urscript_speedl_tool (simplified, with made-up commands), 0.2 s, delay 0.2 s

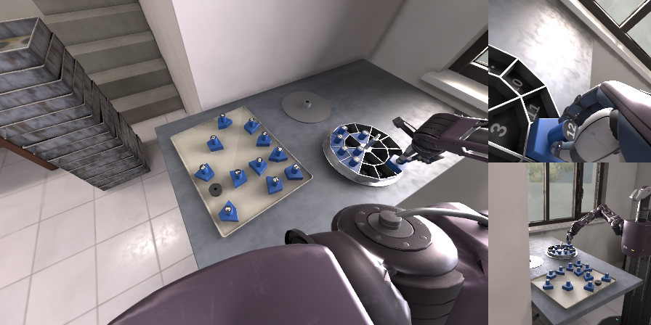R 518 438 292, 2 100 2, 96 -2 30, 18, tips 13 23 105, 20 54 106, 5 53 105, -8 35 50, -18 34 45. Base. Head -20 57. Camera 516, 0 84 54, 100 0 0

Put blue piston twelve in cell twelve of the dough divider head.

speedl(in_tool([0.002, 0.002, 0.041, 0.00, 0.00, 0.00]), a=5)
rq_move(244)
set_thumb([0.000, 0.000, 0.000])
set_index([0.000, 0.000, 0.000])
set_middle([0.000, 0.000, 0.000])
set_ring([0.000, 0.000, 0.000])
set_little([0.000, 0.000, 0.000])
set_base([0.000, 0.000, 0.00])
set_head([0.00, 0.00])
